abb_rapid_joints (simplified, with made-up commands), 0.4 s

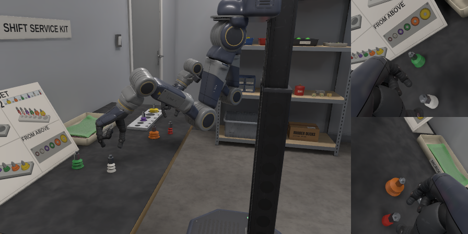R joints -61 1 13 118 -9 -83 12, 326 44 94, 0 0 -100, 83 56 0, 22, tips 15 21 124, 16 72 125, 6 44 74, -10 40 66, -21 39 60. L joints 26 20 25 99 16 -90 -40, 425 453 99, 0 0 -100, -99 -14 0, 25, tips 15 -19 125, 16 -74 125, 6 -43 74, -10 -40 66, -22 -39 60. Torso joints 620. Base. Camera 34 1250 448, 21 -94 -28, -98 -22 1
T_ROB_R: MoveAbsJ [-60.7,0.8,12.7,117.8,-8.5,-82.5,12.5], v10, fine, tool0;
T_ROB_R: g_MoveTo 21.7;
T_ROB_R: Set_thumb [15.4,21.1,123.8];
T_ROB_R: Set_index [15.7,72.0,125.1];
T_ROB_R: Set_middle [6.2,43.5,74.2];
T_ROB_R: Set_ring [-9.9,40.3,66.0];
T_ROB_R: Set_little [-21.2,39.3,59.7];
T_ROB_L: MoveAbsJ [26.1,20.3,25.2,99.0,16.2,-89.9,-40.1], v10, fine, tool0;
T_ROB_L: g_MoveTo 24.8;
T_ROB_L: Set_thumb [15.1,-18.9,124.7];
T_ROB_L: Set_index [15.5,-74.0,124.9];
T_ROB_L: Set_middle [6.5,-43.4,73.7];
T_ROB_L: Set_ring [-9.7,-39.9,66.0];
T_ROB_L: Set_little [-21.7,-38.7,59.9];
Set_torso [619.8];
Set_base [0.0,0.0,0.0];

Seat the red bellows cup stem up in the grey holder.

T_ROB_R: MoveAbsJ [-60.6,-3.2,11.9,112.7,-8.6,-73.6,14.9], v150, fine, tool0;
T_ROB_R: g_MoveTo 14.9;
T_ROB_R: Set_thumb [14.4,25.0,123.8];
T_ROB_R: Set_index [14.7,67.3,125.1];
T_ROB_R: Set_middle [6.1,43.6,74.3];
T_ROB_R: Set_ring [-9.9,40.3,65.7];
T_ROB_R: Set_little [-21.7,39.4,59.3];
T_ROB_L: g_MoveTo 24.2;
T_ROB_L: Set_thumb [15.1,-19.0,124.8];
T_ROB_L: Set_middle [6.5,-43.4,73.9];
T_ROB_L: Set_ring [-9.8,-39.9,65.8];
T_ROB_L: Set_little [-21.5,-38.6,59.9];
Set_base [0.2,0.1,0.0];
